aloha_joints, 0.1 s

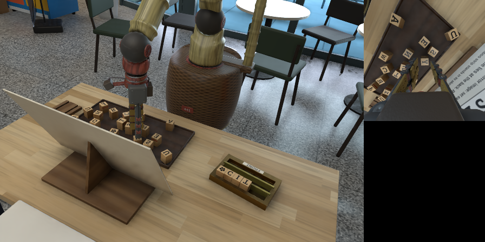R joints 1 17 33 84 0 46 -129, 624 -7 80, -1 0 -100, 79 61 -1, 37. Torso joints 177. Base. Camera 1265 405 668, -75 -30 -59, -42 90 7
[0.012, 0.292, 0.576, 1.463, -0.001, 0.811, -2.244, 0.28, 0.177, 0.000, 0.000, 0.000]

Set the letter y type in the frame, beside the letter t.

[0.013, 0.298, 0.579, 1.462, -0.001, 0.803, -2.243, 0.28, 0.177, 0.000, 0.000, 0.000]
